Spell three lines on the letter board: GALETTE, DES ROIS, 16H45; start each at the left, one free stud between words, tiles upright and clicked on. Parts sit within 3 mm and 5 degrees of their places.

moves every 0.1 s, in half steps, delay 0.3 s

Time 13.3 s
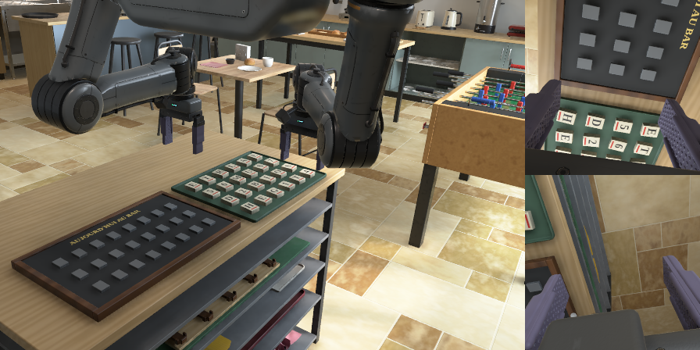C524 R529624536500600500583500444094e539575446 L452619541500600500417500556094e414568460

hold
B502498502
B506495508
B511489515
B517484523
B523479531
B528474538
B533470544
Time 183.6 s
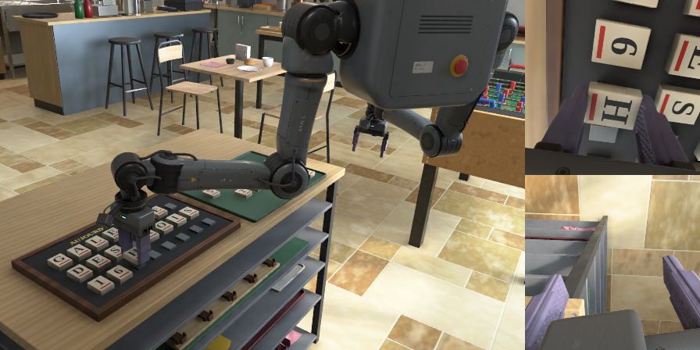C524 R604667674498600507593505463094e635620585 L432669487500600500418500557045e518623515

L499500502
hold
hold
hold
L501506498500498503500
L503512497
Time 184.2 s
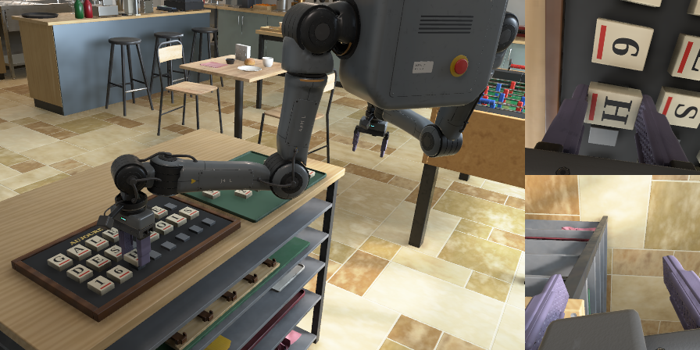C524 R604667674498600507593505463094e635620585 L432669487500600500417500556045e517623514

L503516500
L502518501
L503522503
L509524502
L512528502
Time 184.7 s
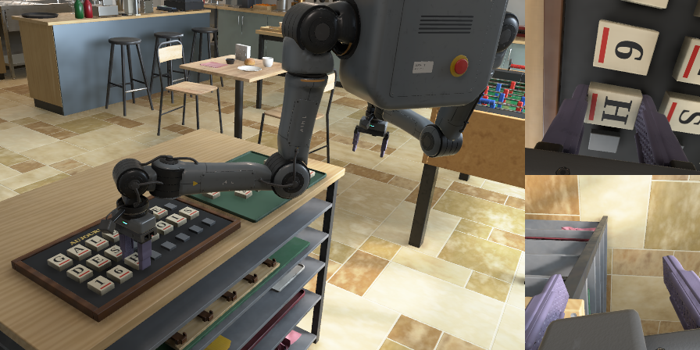C524 R604667674498600507593505463094e635620585 L432672487499600500417499556045e518623515

L515536504
L517534504
hold
hold
L509518502
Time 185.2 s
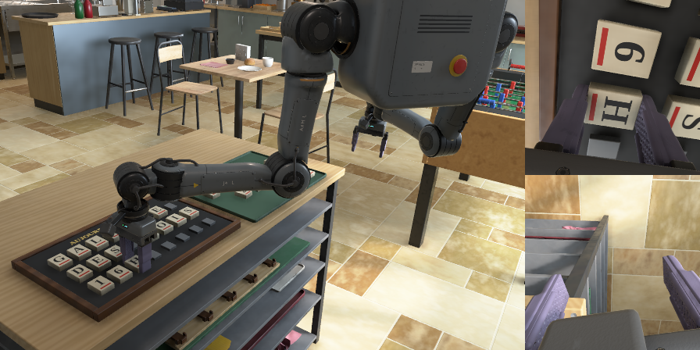C524 R603667674497600507593505463094e635620585 L432673487499600500417499556045e519623516

L503502500501498498515
L500498500
hold
hold
L500498500500500500500
hold
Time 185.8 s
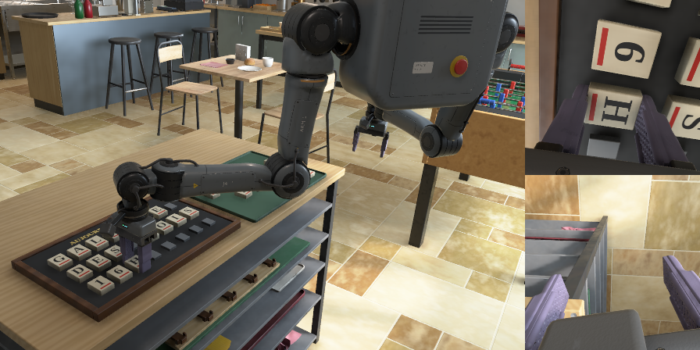C524 R604667674498600507593505463094e635620585 L432673487499600500417499556046e518623516

L500498500
L500484500
L502468507
L511460537e518500491
L524462572
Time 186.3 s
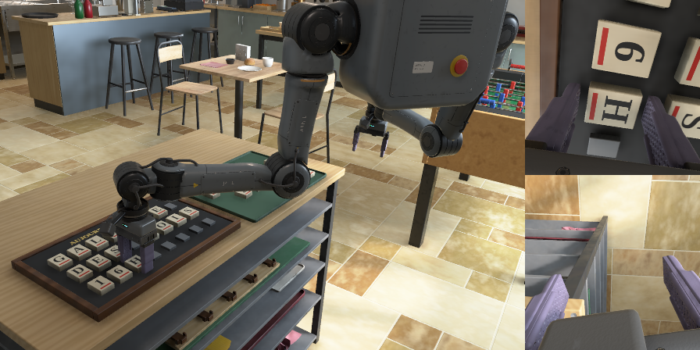C524 R604667674498600507593505463094e635620585 L432673487499600500417499556060e518623516

L533476592
L537492600
L540498603
L541500601501498498500
L545500599
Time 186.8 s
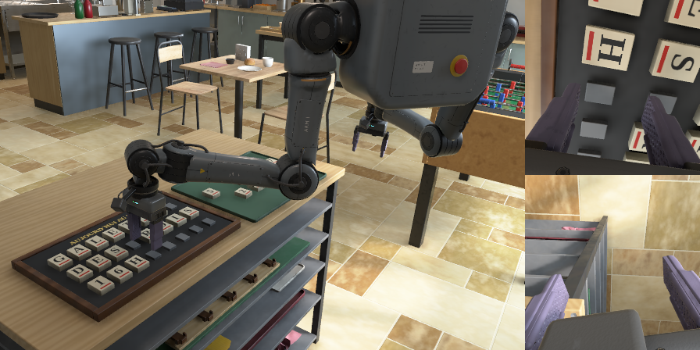C524 R604667674498600507593505463094e635620585 L438664503499600500417499556060e528623515

L548500599
L549502597
L551502596
L552500594
L555500594e497498472
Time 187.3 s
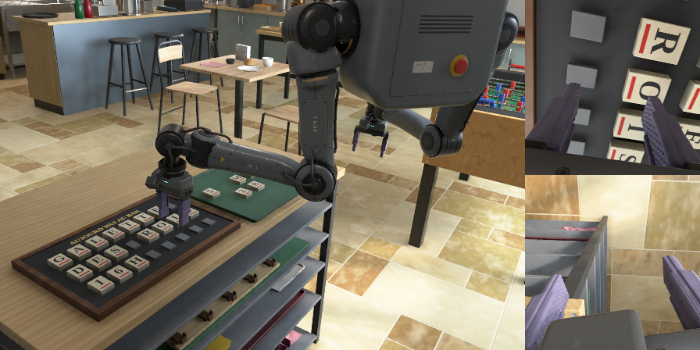C524 R604667674498600507593505463094e635620585 L449664528499600500416500555060e537622512

L556500593
L558500589
L561500589
L563500590
L563500588
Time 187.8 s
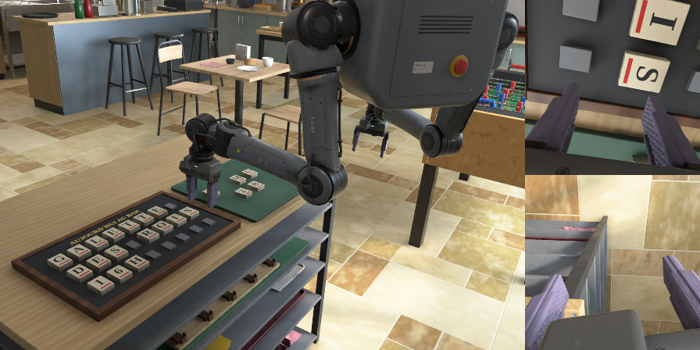C524 R604667674498600507593505463094e635620585 L466664557499600500416500555060e537621503

L564500586
L568500584
L569500586
L569500583500498500500
L570500581
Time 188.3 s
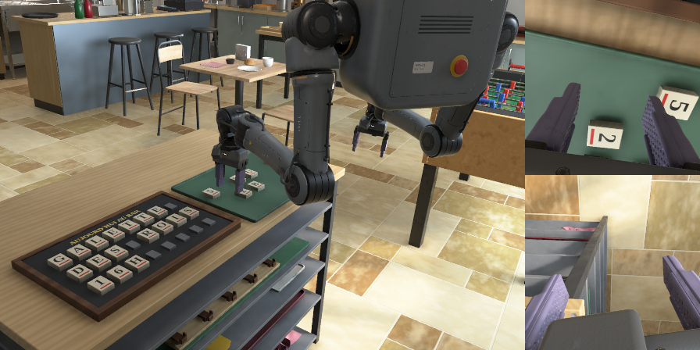C524 R604667674498600507593505463094e635620585 L484664581499600500416500555060e528622505

L573500581501500498500
L575500579
L576498578
L577498576
L581500574
